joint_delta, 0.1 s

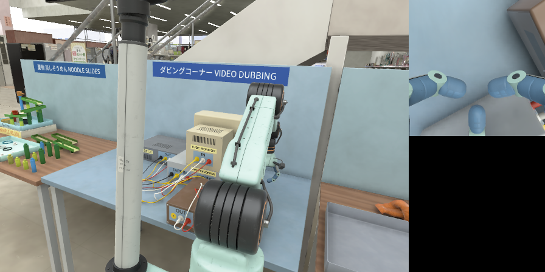R joints -5 50 68 -1 56 -110, 619 53 106, 0 0 -100, -43 90 0, 25, tips 0 -20 133, 18 10 133, -18 10 133. Torso joints 295. Base. Camera -411 -118 622, 87 40 -29, 43 -90 4

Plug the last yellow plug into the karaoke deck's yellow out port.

R504544479505477458500t500499500i500500500m499501500 B500500500
